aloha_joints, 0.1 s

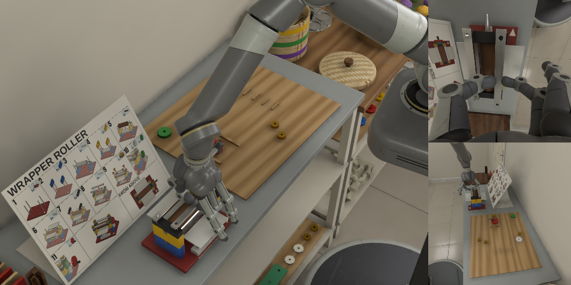R joints -26 49 26 96 -47 48 -114, 489 409 144, 6 -1 -100, -99 15 -6, 9, tips 0 -19 157, 30 95 176, 0 13 160, -30 108 170. Torso joints 912. Base. Camera -48 1265 1397, 34 -61 -71, -88 -47 -2
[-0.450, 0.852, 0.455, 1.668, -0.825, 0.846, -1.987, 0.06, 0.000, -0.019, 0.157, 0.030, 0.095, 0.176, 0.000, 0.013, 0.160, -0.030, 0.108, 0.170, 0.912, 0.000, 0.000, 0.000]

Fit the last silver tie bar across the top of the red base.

[-0.454, 0.861, 0.450, 1.665, -0.828, 0.839, -1.980, 0.00, 0.000, -0.008, 0.152, 0.030, 0.095, 0.177, 0.000, -0.005, 0.149, -0.030, 0.108, 0.170, 0.912, 0.000, 0.000, 0.000]
